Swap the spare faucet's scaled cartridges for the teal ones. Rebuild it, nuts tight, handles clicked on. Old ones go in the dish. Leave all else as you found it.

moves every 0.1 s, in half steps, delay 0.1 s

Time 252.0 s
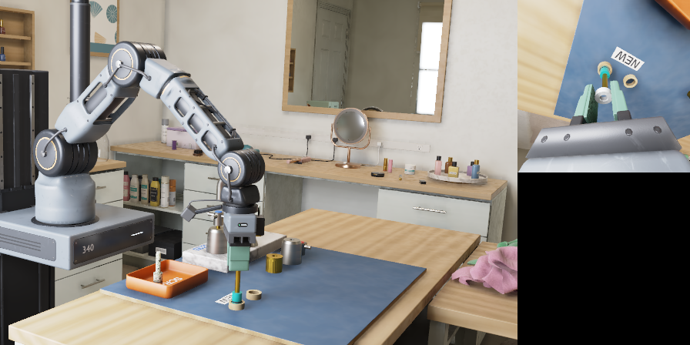C509 R495599548500600500484500599024e438502585

R500554500
R500546500
R500524500
hold
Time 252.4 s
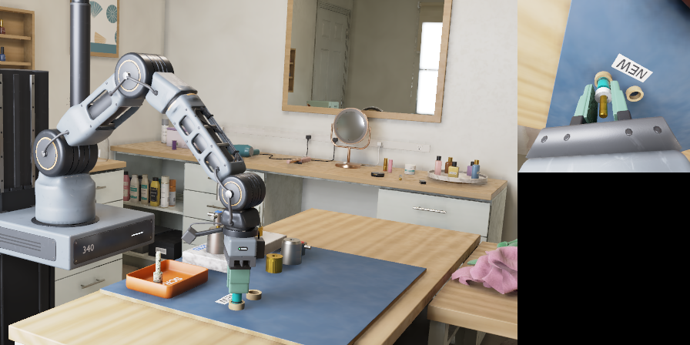C509 R495610548499600500484500599024e441507583

R498500501
hold
R500500500500500500514
hold
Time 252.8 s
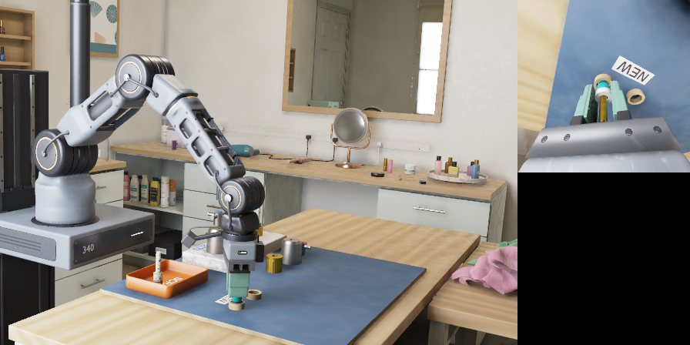C509 R495610548500600500484500599024e441507583

hold
hold
hold
hold
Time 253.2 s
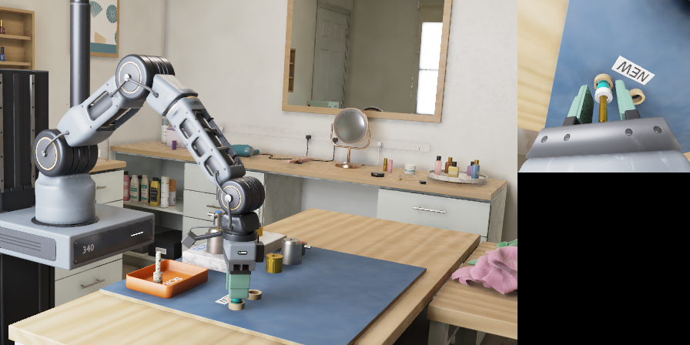C509 R495610548500600500484500599038e441507583

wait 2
R500482500
R500460500
R500436500
R500420500500500500488
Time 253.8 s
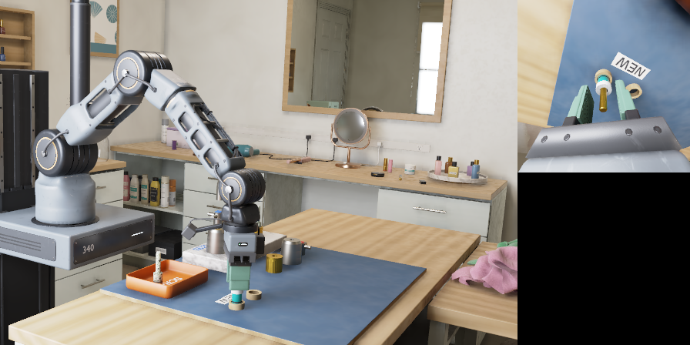C509 R495602548500600500484500599038e438503585

R502410506
R501412518
R504418543
R507428567
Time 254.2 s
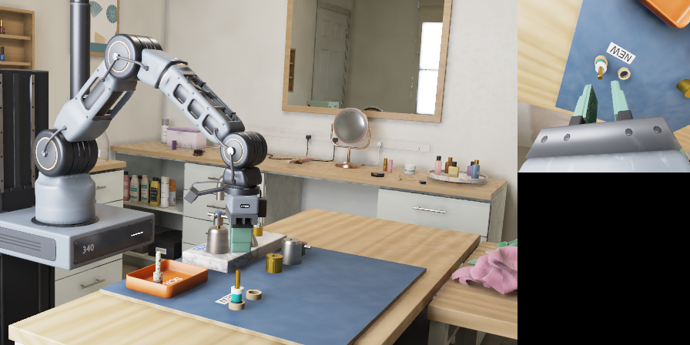C509 R495583553500600500484500599026e432494591

R508446585
R508462598
R507472604
R509474604
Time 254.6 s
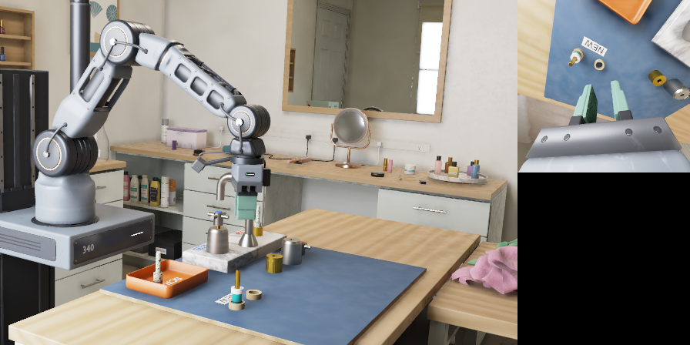C509 R497574573500600500484500599026e427487602

R509476604
R509476604
R509476604
R509474604
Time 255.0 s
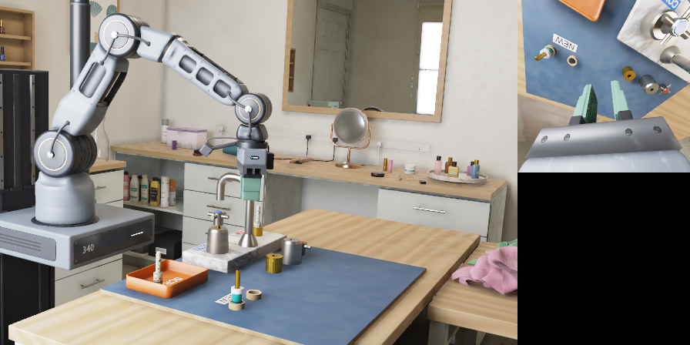C509 R499569596500600500484500599026e424484611

R507476604
R508476606
R509476604
R509474604
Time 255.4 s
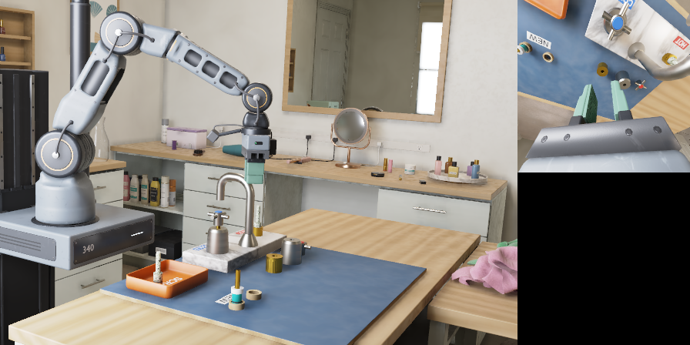C509 R500563618499600499484500599026e422483618

R509474604
R510478605
R510484605
R509494602
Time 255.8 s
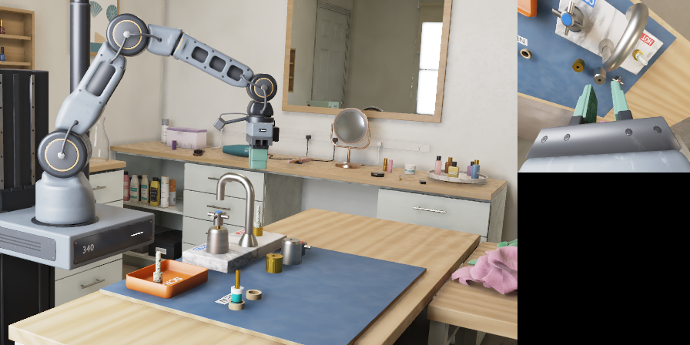C509 R502559641499600499484501599026e424484625

R507514588502500499500
R506532571
R505548553
R503558539
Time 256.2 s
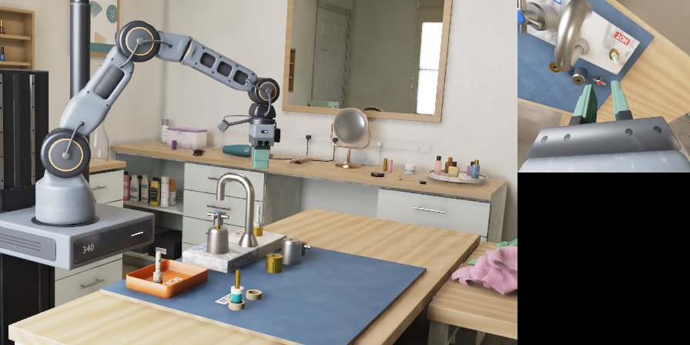C509 R503564657500600500484500599026e428487632

R502566527
R501568518
R501570512
R500570508
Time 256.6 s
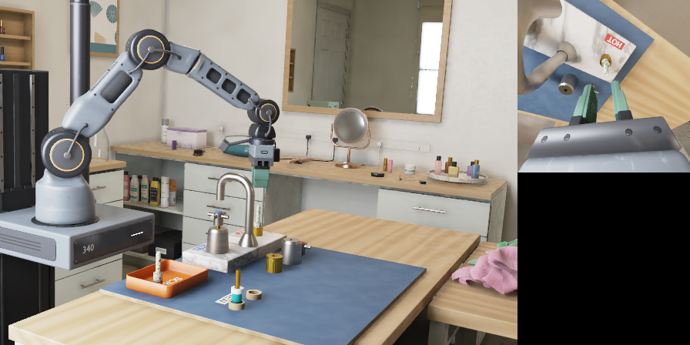C509 R504579662500600500484500599026e433492635

R499570504
R500568500
R499558498
R499542498500500500474
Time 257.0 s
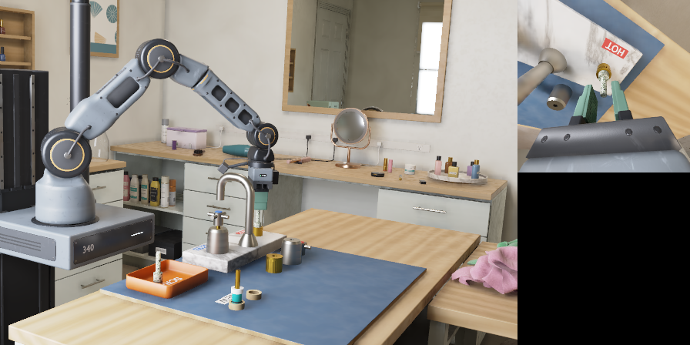C509 R504594662500600500484500599026e439497637

R500524500
hold
R500500500
hold
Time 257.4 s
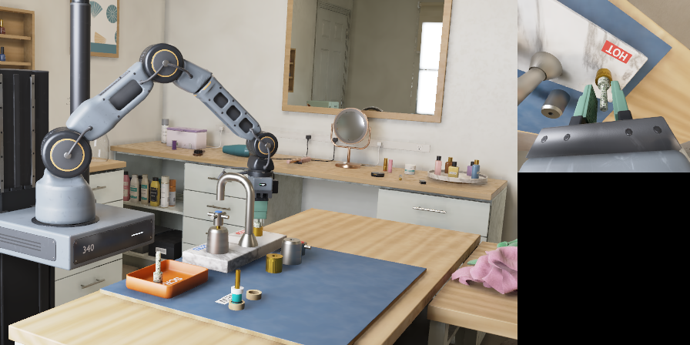C509 R504597662500600500484500599016e440498638

hold
hold
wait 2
R500490500
R500478500
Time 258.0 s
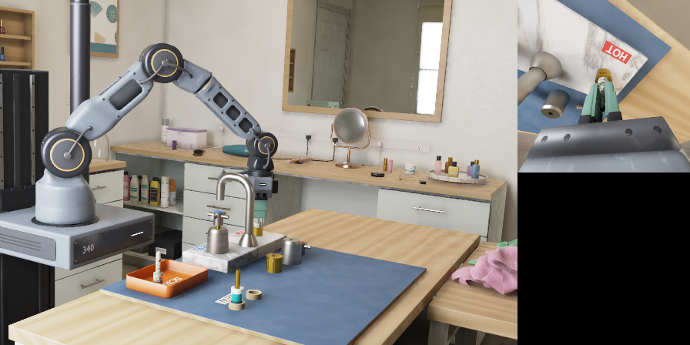C509 R504597662499600500484500599009e440498638

R500460500
R500444500
R501424498
R501412496
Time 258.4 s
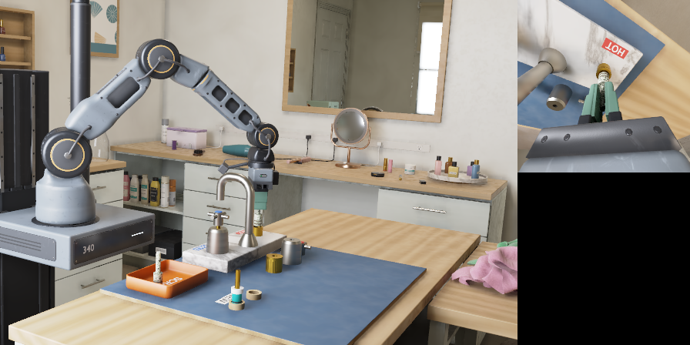C509 R504586662500600500484500599009e436494636

R501412489
R504412484
R506412471
R512412457
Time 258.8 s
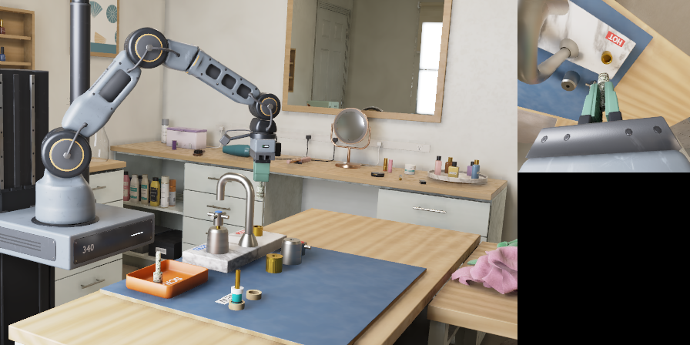C509 R505567659500600500484500599009e430489633

R518426434
R522448417
R520476405
R512498397
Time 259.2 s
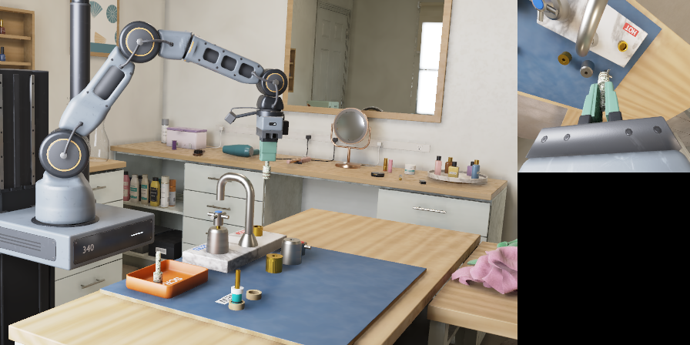C509 R509555642499600500484499599009e429487626

R491514398
R470524403
R448530413
R434532423
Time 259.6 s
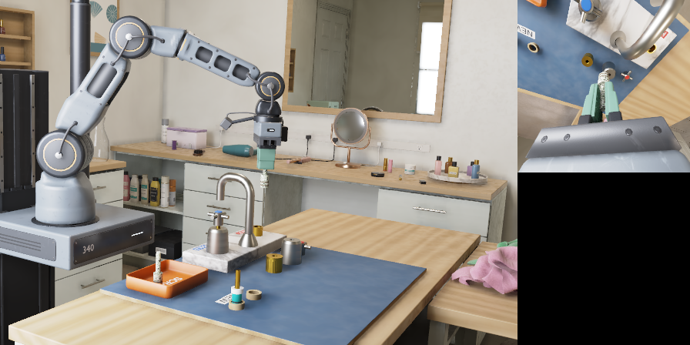C509 R503560621500600501484499599009e423483619

R428534431
R425536434
R424536433
R422536433
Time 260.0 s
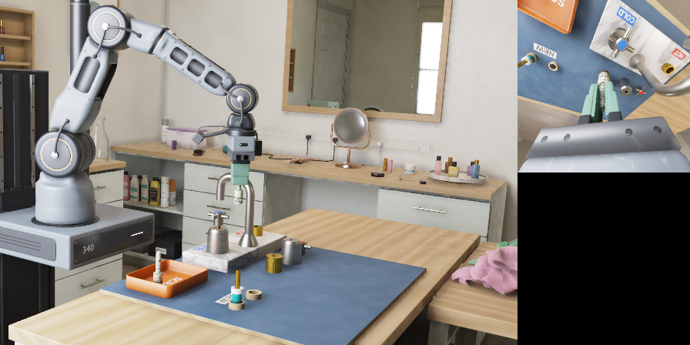C509 R487568606500600501484499599009e413479615

R423536435
R425536434
R425538434
R425540436
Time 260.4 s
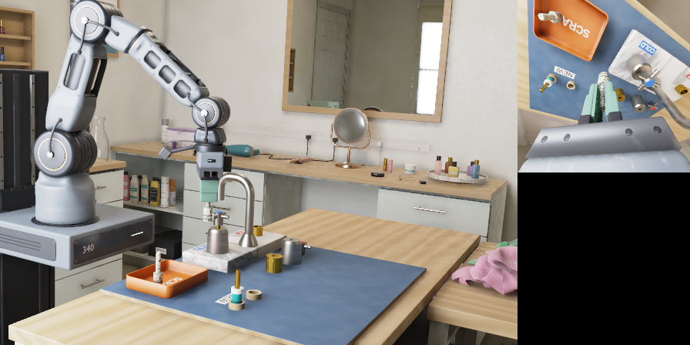C509 R471576592500600501484499599009e406477612

R434550444
R447556455
R469554472
R486544487
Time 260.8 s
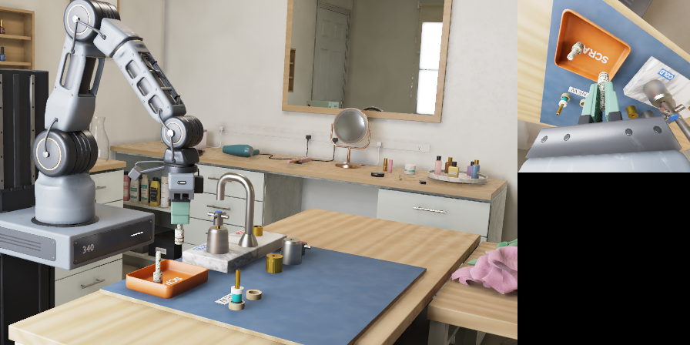C509 R460587582500600501484499599009e406478609

R495526497
hold
hold
R502498499
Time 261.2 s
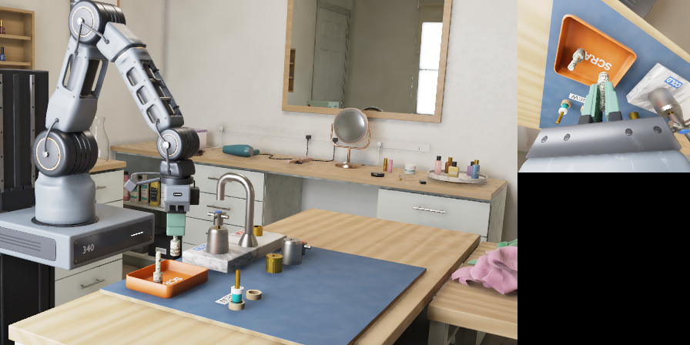C509 R459590582500600500484500599009e408478607

hold
R500508500
R500526500
R500544500
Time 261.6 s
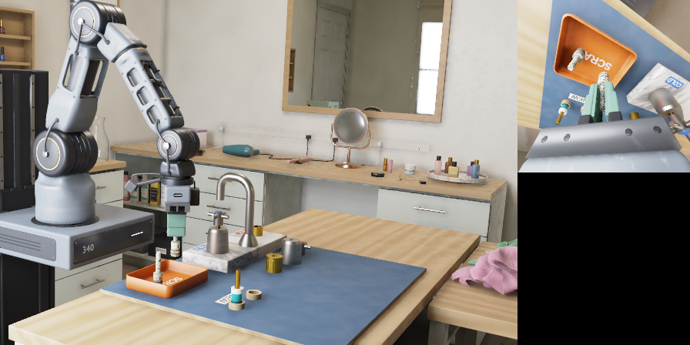C509 R459593582500600500484500599009e410479606

R500556500
R500554500
R500542500
R500526500500500500517
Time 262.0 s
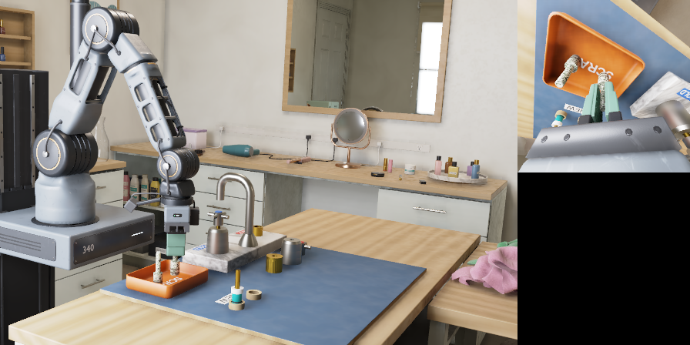C509 R459604582500600500484500599009e419483602

hold
hold
hold
hold
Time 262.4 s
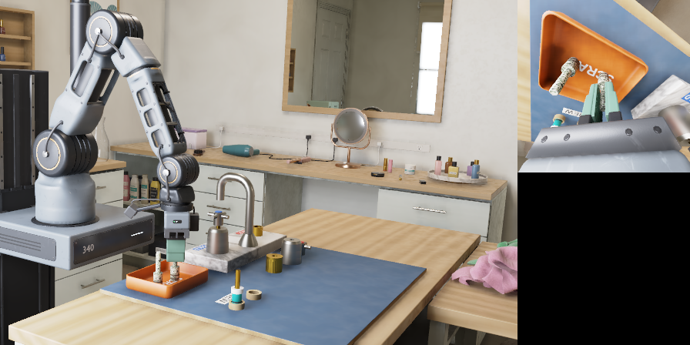C509 R459605582500600500484500599017e420483602

hold
hold
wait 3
R500482500
R500460500
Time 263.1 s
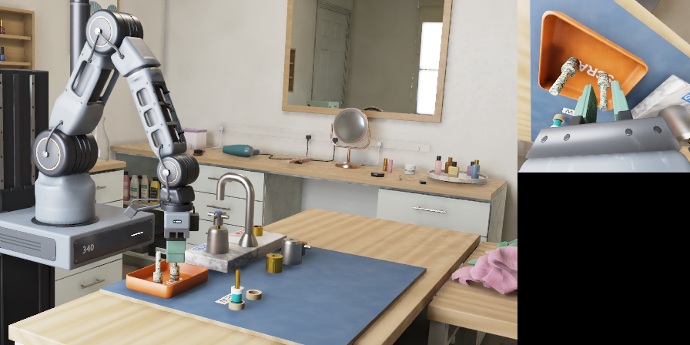C509 R459605582500600500484500599026e419483602

R501438498
R510428491
R531440470
R552468449
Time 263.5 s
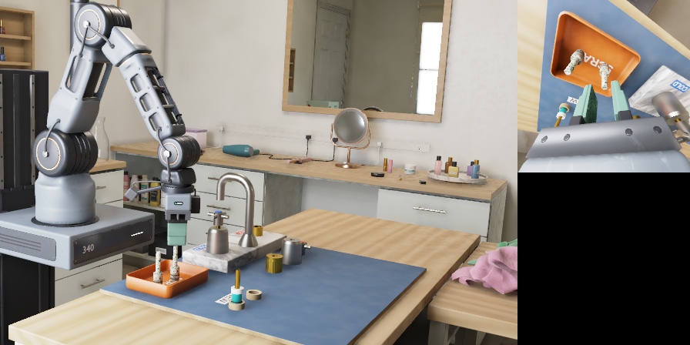C509 R461591580500600500484500599026e411479606

R568496434
R575512428
R577518428
R578520425
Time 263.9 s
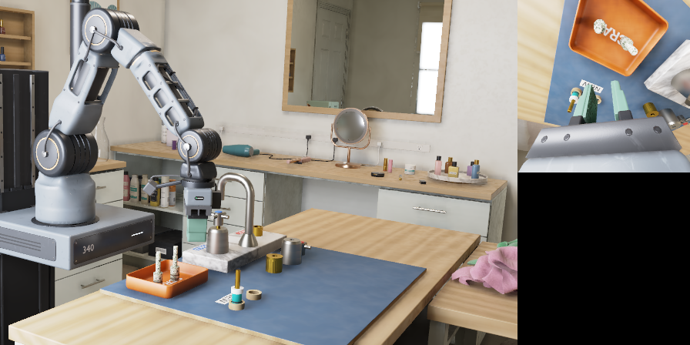C509 R476590566499600501484499599026e423486597

R577520428
R572520431
R555516446
R537510464
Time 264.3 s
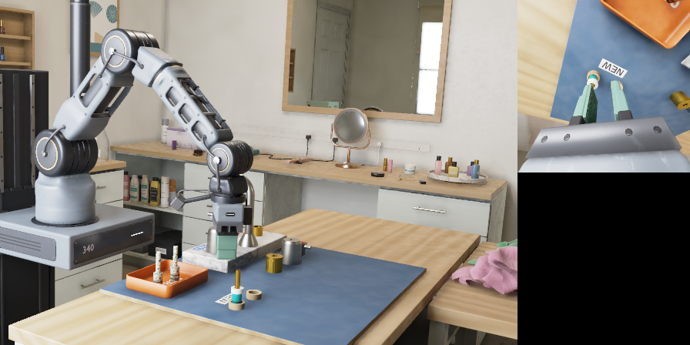C509 R492594551499600501484499599026e434498588

R520504482
hold
hold
hold
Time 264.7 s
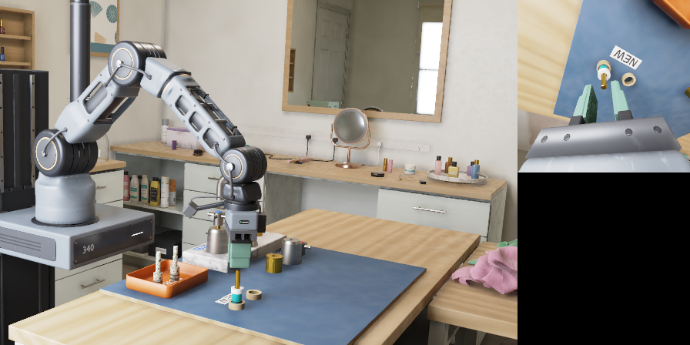C509 R495595548500600501484499599026e436500586

hold
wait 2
R500520500
R500542500
R500550500
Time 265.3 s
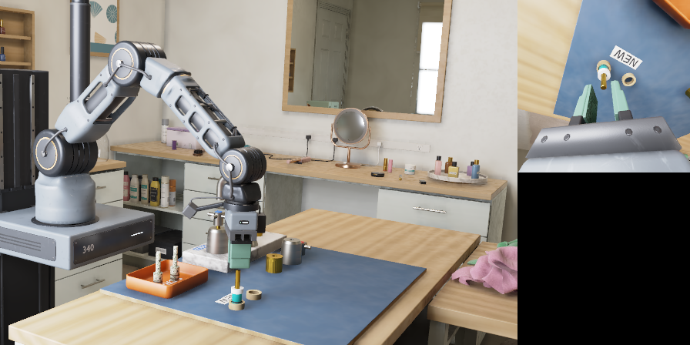C509 R495598548500600500484500599026e437502585

R500544500500500500474
R500528500
R500512500
hold
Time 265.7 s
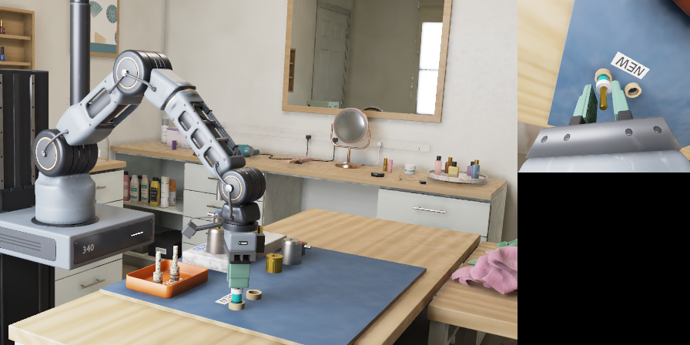C509 R495606548500600500484500599020e439505584

hold
hold
hold
hold
R500480500
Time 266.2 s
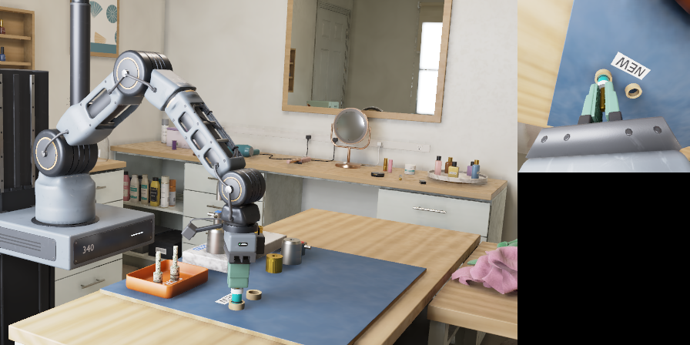C509 R495606548500600500484500599009e439505584

R501460502
R502436506
R504422515
R508414535
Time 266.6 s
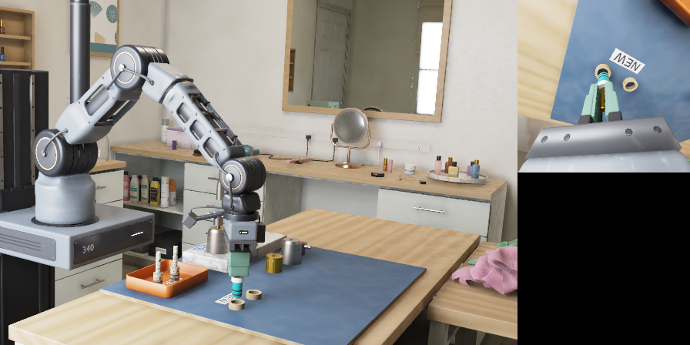C509 R496596549500600500484500599009e435499588

R512420557
R518436576
R522452591500500500500
R524464597
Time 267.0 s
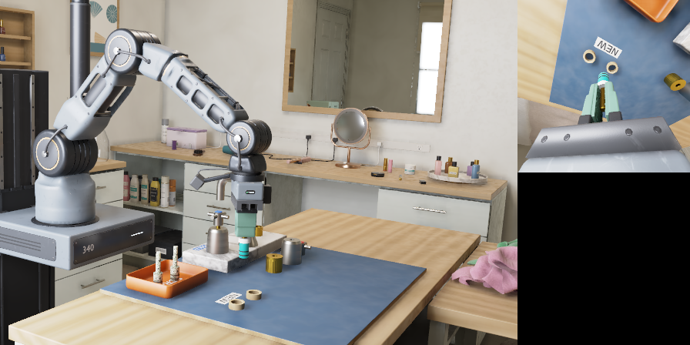C509 R498580562500600500484500599009e431491597

R525466599
R523468600
R523468600
R523468600
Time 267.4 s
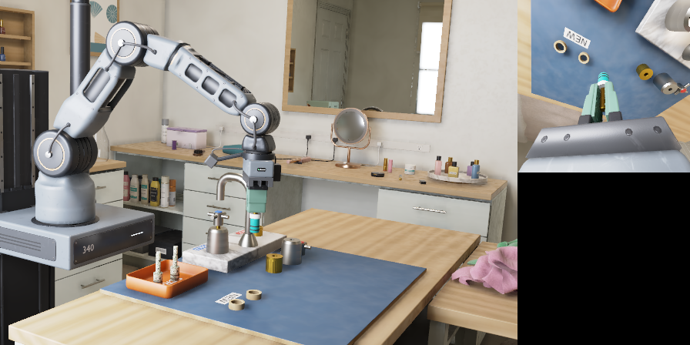C509 R503573584500600500484500599009e430488607

R522468598
R523468600
R523468600
R521470600
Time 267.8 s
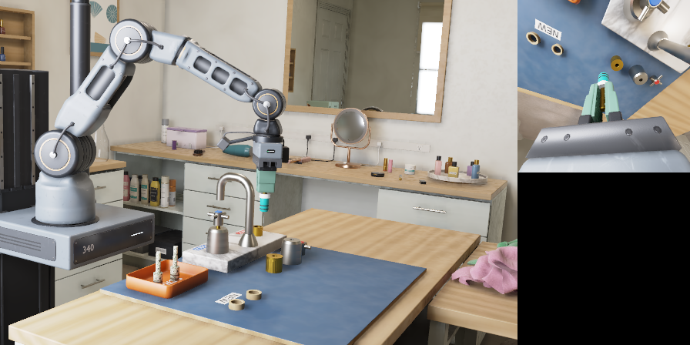C509 R508566606500600500484500599009e430487615

R516472599
R509476602
R502480606
R493486606
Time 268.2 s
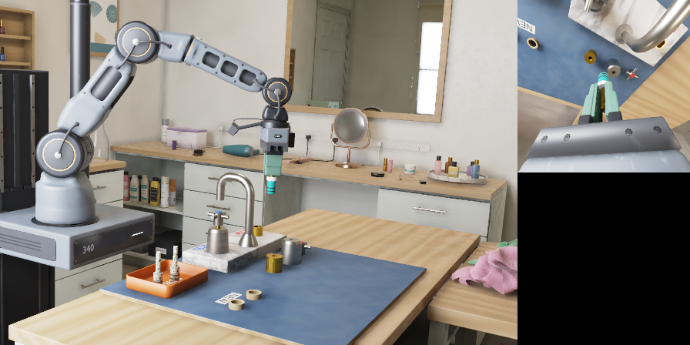C509 R511560628499600500484500599009e430487623

R485494604
R479508600
R475522595
R478546575
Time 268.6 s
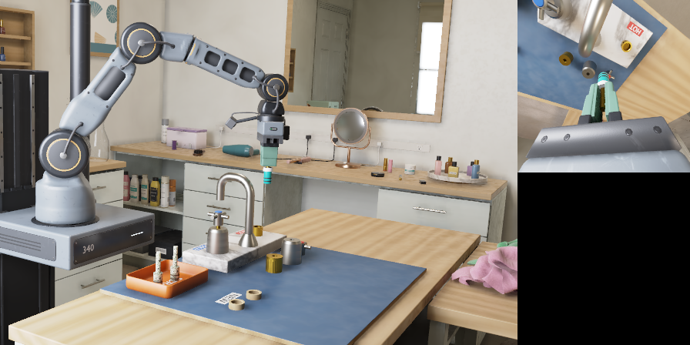C509 R507560650500600499484500599009e429488630

R483564555
R490578536
R495580520
R496568509
